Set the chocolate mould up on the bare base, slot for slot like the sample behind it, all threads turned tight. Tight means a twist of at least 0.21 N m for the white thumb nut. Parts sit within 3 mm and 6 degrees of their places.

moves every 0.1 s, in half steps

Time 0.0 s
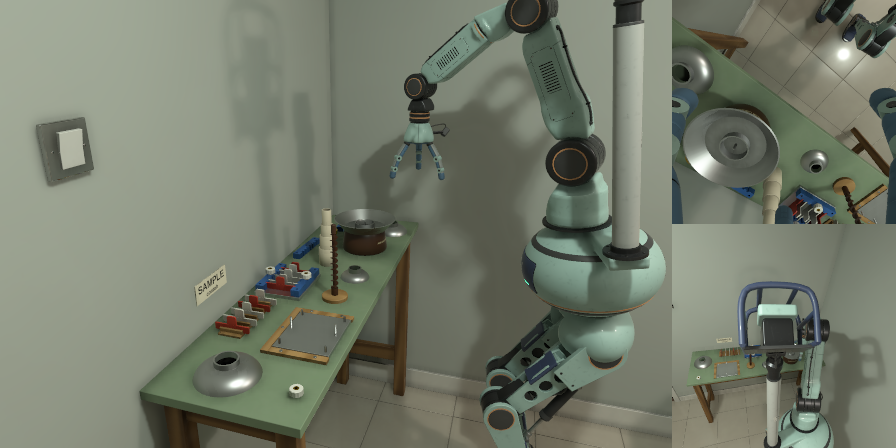C519 R560588621500600501481501402142t500418647i571541647m429541647e618480575

hold
B504501500
B514504500
B528508500
B542512500
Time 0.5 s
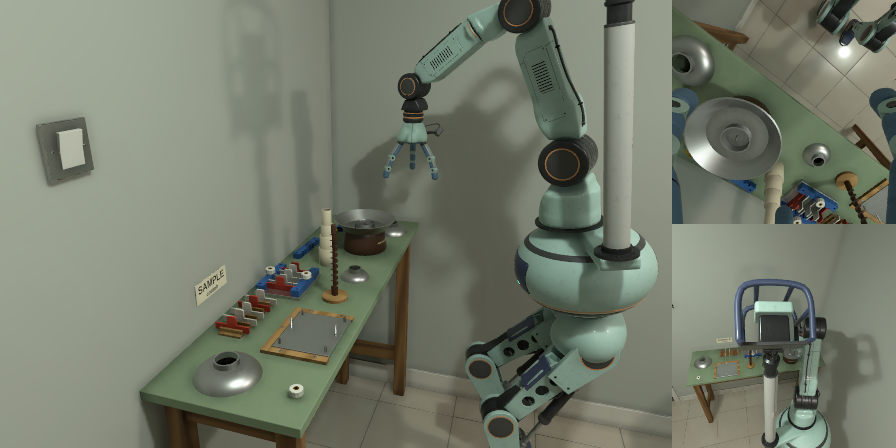C519 R552588620499600501481501402142t500418647i571541647m429541647e612480574

B552514500
B556516500
B557516500
B556516500
B550514500
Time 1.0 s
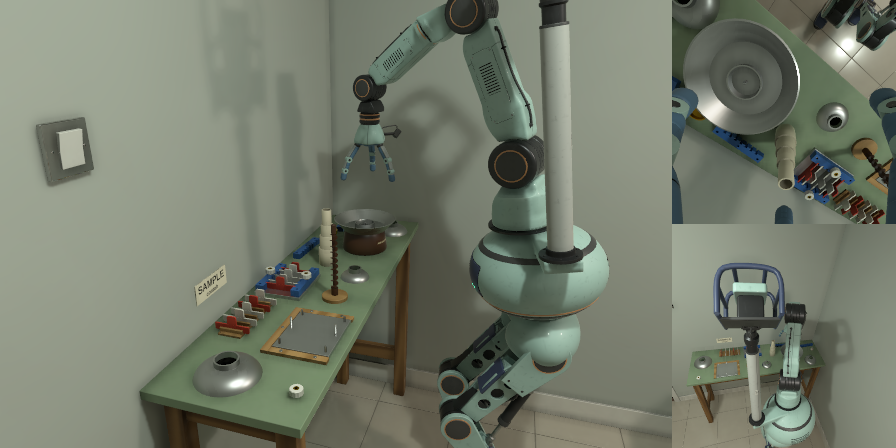C519 R520588618500600501481501402142t500418647i571541647m429541647e581480571

B539511500
B527507500
B513503500
hold
hold
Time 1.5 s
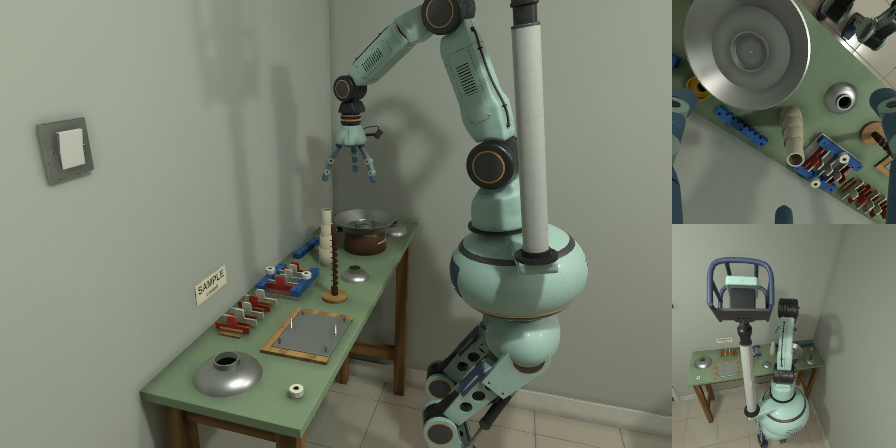C519 R510588617500600501481501402142t500418647i571541647m429541647e568480571

hold
hold
hold
hold
hold
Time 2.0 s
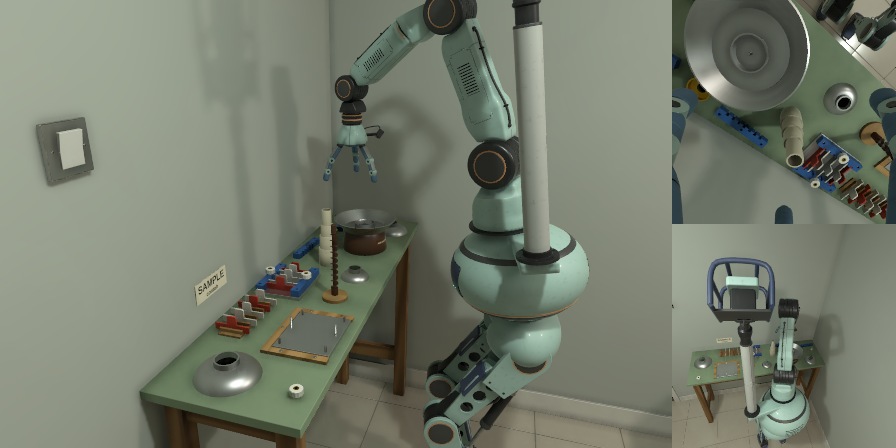C519 R510588617500600501481501402142t500418647i571541647m429541647e568480571

R501504507500504500500t500508500i493496500m507496500
R498512518500510500500t500512500i490494500m510494500
R495524537500522500500t500511500i490494500m510494500
R495536558500536500500t500509499i491495499m509495499
R493548576500546500500t500506500i491495500m509495500
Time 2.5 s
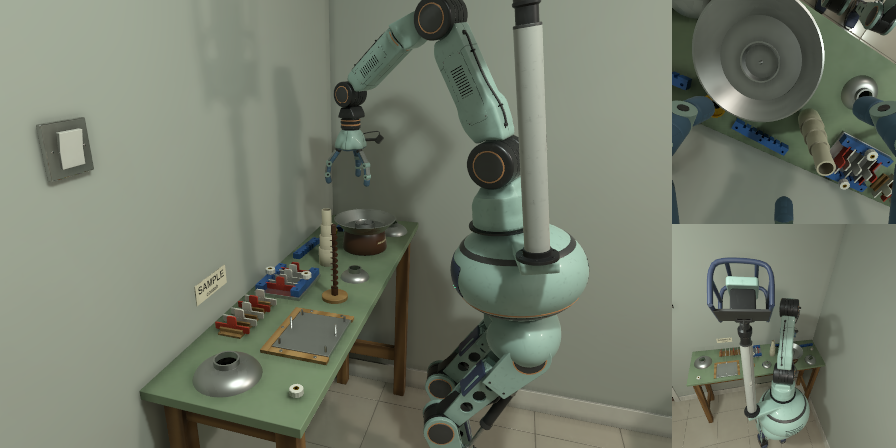C519 R509594627500600500462500408118t500432647i558533647m442533647e564483576

R492556587500552500500t500505500i490495500m510495500
R492560593501556499500t500505500i490494500m510494500
R492562593503558500500t500507500i490494500m510494500
R492560593503558500500t500508500i490494500m510494500
R493560595501558501500t500508500i490494500m510494500
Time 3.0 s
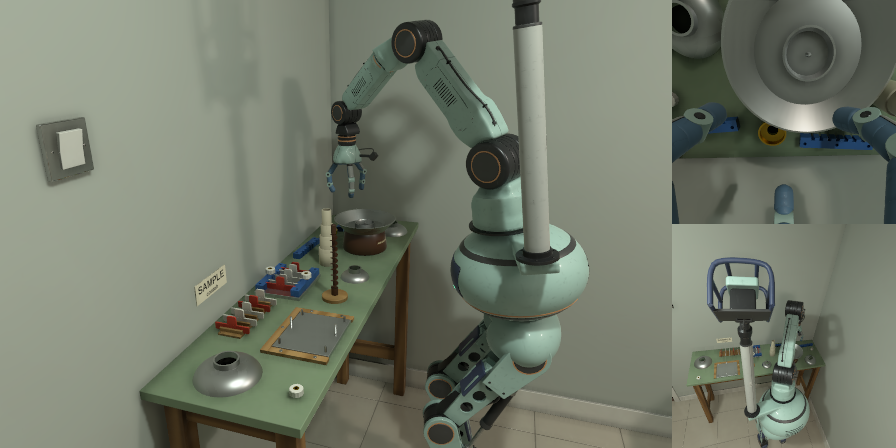C519 R507611652501600500420501440090t500442647i544525647m456525647e552496595

R493562595501556501500t500508500i490494500m510494500
R492562593503556500500t500508500i490494500m510494500
R489560593503558500500t500509500i489494500m511494500
R492560593503558500500t500510500i490494500m510495500
R492560590500554500500t500512500i495497500m505497500
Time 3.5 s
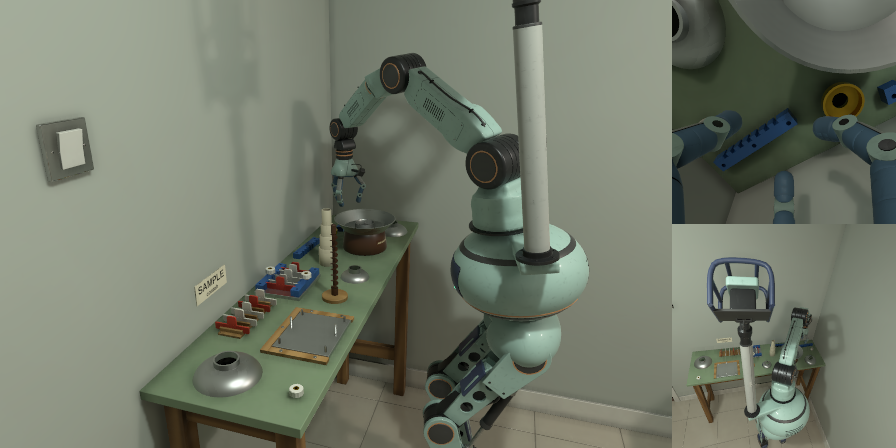C519 R505627677501600500401501490059t500455647i529517647m471517647e547517614

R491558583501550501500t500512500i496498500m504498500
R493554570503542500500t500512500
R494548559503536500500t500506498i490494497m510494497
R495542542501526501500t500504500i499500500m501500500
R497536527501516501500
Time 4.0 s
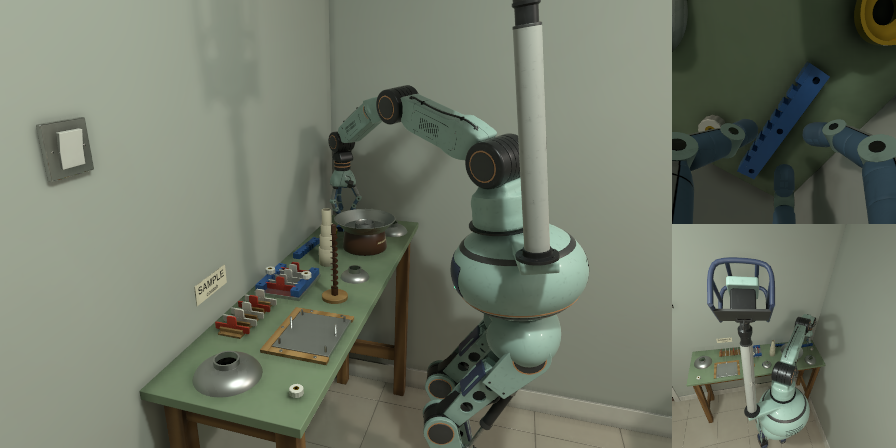C519 R504641693501600500403501523041t500468646i523514646m477514646e545540626

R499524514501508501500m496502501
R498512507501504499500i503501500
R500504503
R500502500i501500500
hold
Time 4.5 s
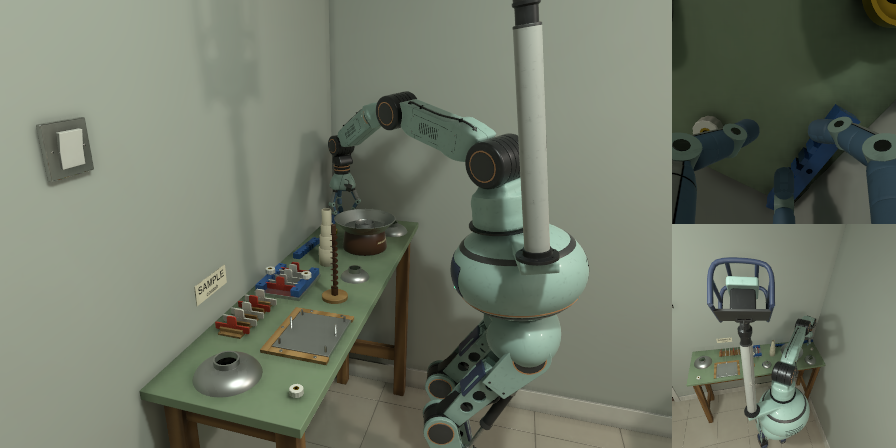C519 R504643695501600501403501526046t500469647i527515646m474515647e545544628

hold
hold
R501500499500510500500t500501500i499500500m501499500
R501500499499524499500m501500500
R506500497497548497500t500501500
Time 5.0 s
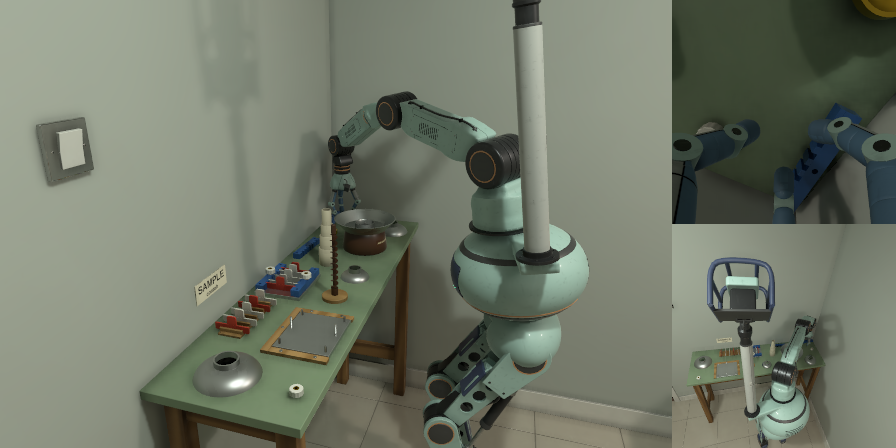C519 R504643694502600500407502538045t500469647i526516647m474515647e545544628

R509500498497572494500
R511500498496590493500
R513500496493598493500
R513498496492602494500
R513500496492602497500
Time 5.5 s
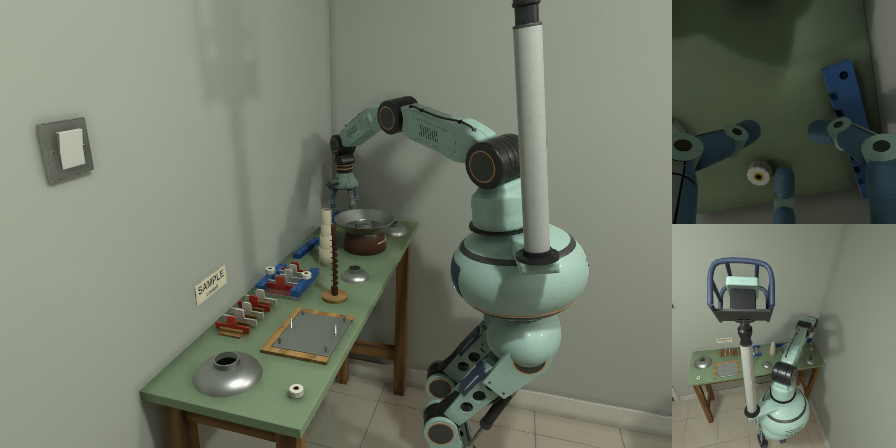C519 R507643693504600491470509595044t500470647i526516647m474515647e546548630

R513500496490602498500
R511498498492604500500
R509498498491602502500
R504498499491602502500
R499500501493602504500
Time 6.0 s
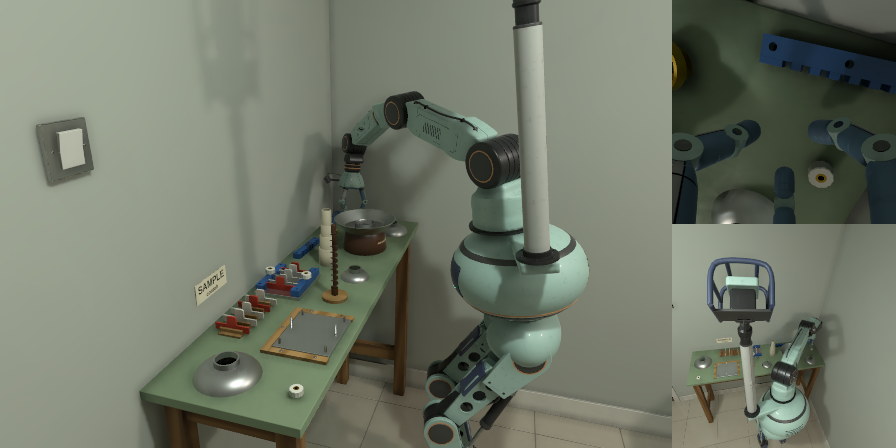C519 R509643693490598486561518577044t500470647i526516647m474515647e551545632

R487500504494602505500
R477500504495602507500
R471502507497600508500
R470506508500594508500
R471508507501584507500
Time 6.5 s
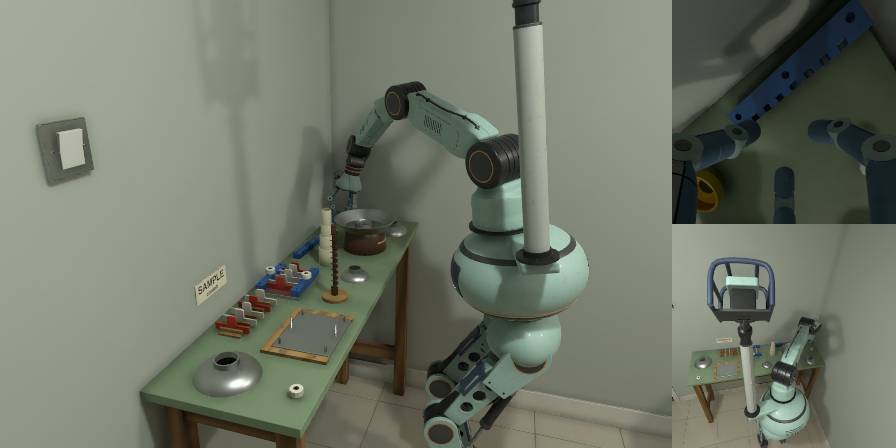C519 R502644695474597500597526499044t500470647i526515647m474515647e551537630

R474512504500566506500
R481516503501548504500
R490516504501528501500
R496510501501512501500
hold
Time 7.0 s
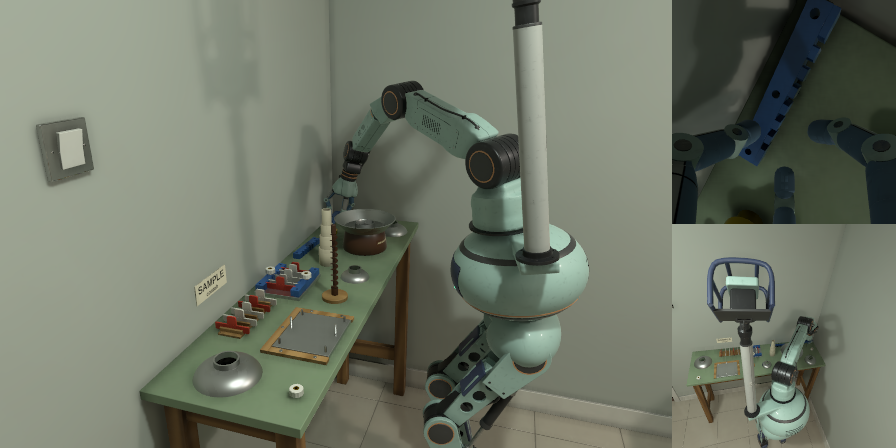C519 R498647696472596509591529469044t500470647i526515647m474515647e549537628

R500502500
hold
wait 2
R500504500
R500508500
R500510500501500501500
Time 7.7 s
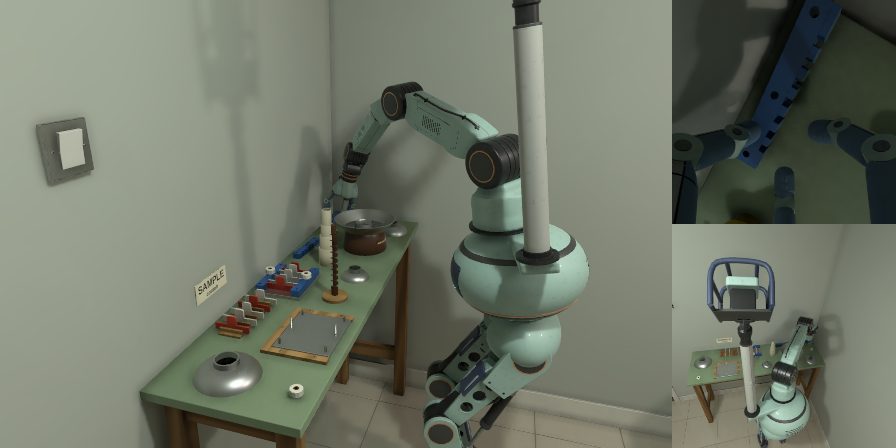C519 R498648696472596509591529469044t500470647i526515647m474515647e549537628

R500510500504500502500
R501510499
R500508500500500500500
R500508500
R500508500
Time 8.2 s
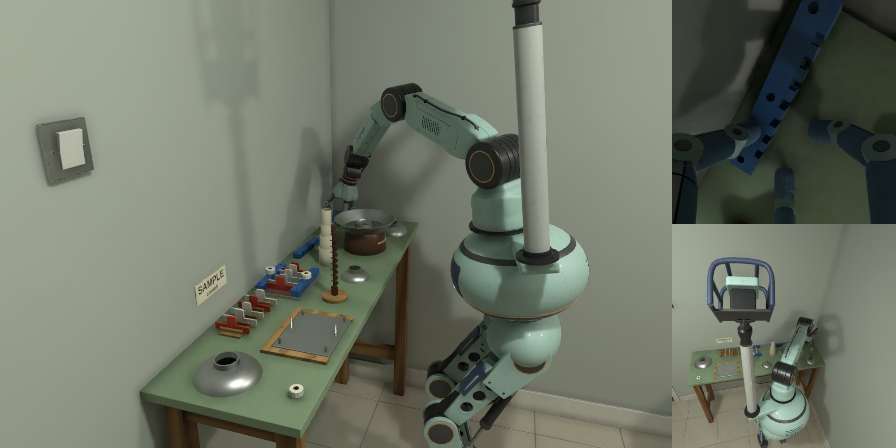C519 R498651696472595510590530470044t500470647i526515647m474515647e549538628

R500506500
R500500500
hold
R500500500
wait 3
R500502500
R501504499
R503504497
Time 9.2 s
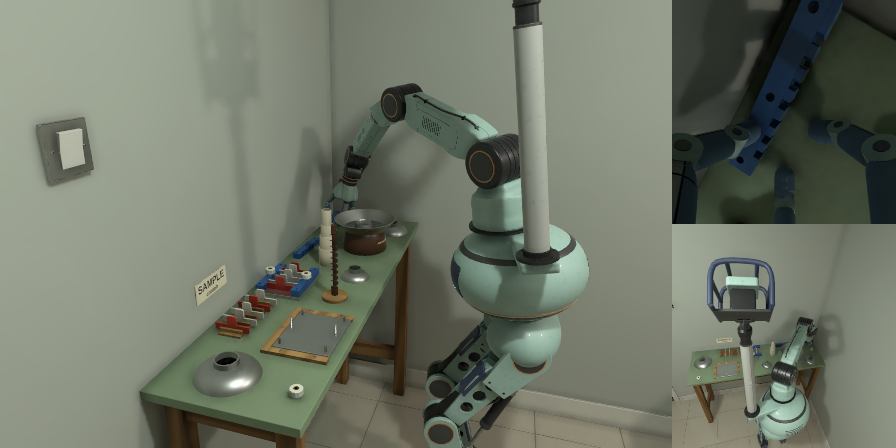C519 R498651696472595510590530470044t500470647i526515647m474515647e548539628

R506504495
R510504491
R514502485t500502499
R515502484
R515502484t500503499
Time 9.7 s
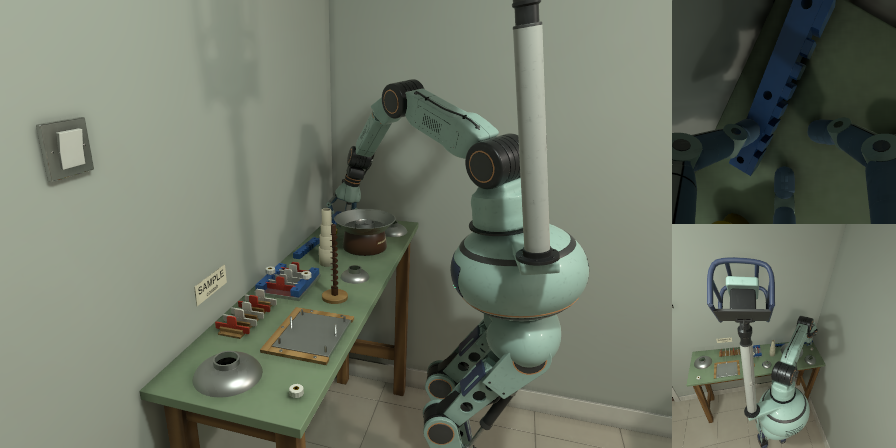C519 R501651693471595510590530470045t500469646i526515647m474515647e549535627

R518502484
R518502484t500502500
R515502484
R514502485
R515502484t500502500
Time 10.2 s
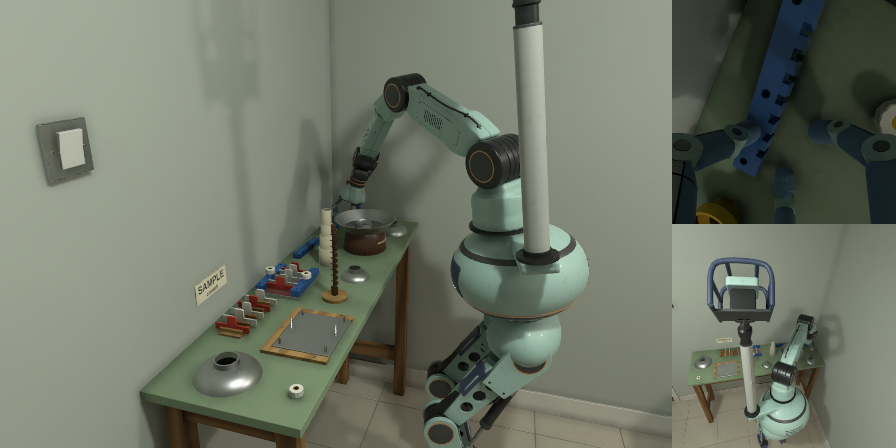C519 R505651689471595510590530470044t500470647i526515647m474515647e550531626

R516502485
R515502487
R512502489
R506498495
R501494499
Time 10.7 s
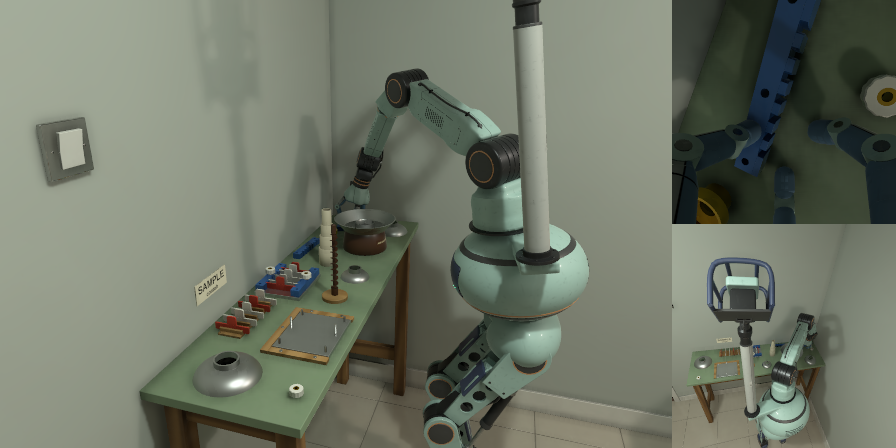C519 R508651686471595510590530470044t500471647i526515647m474515647e551528625

R500486500
R500482500t500499500
R500486500
hold
Rt500499500
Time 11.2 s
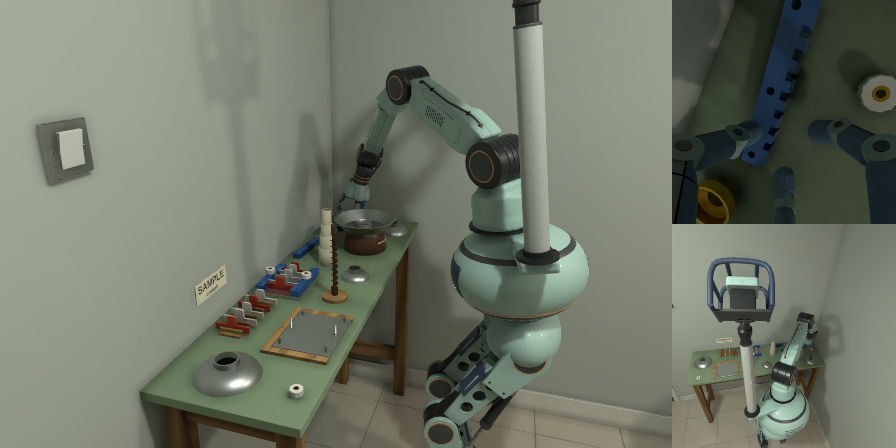C519 R508648686472595510590530470044t500470647i526515647m474515647e552526624

hold
Rt500499500i501500500m499500500
R495496507499496496500t500499500
R492490515498490491500
R486482529495482483500
R481478539493476474500
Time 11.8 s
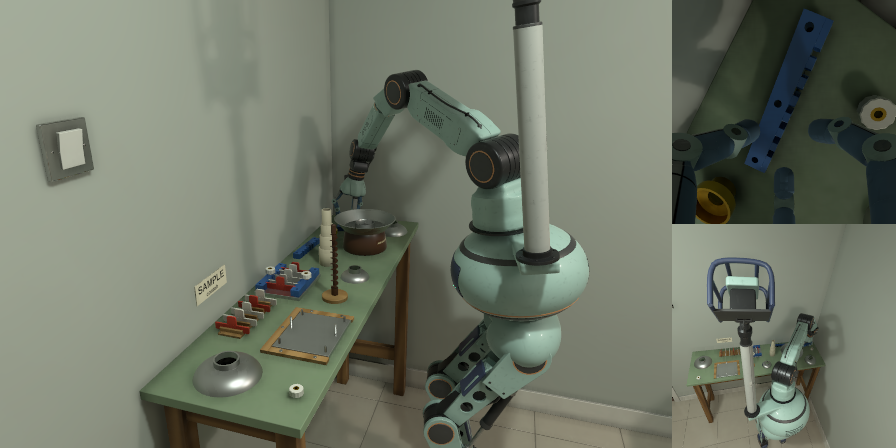C519 R506645690480598505595520478046t500469647i527516647m474515647e551529625

R482484540494476473500
R485496532497480479500
R492504518498488489500
R497506508500496494500
R500504503
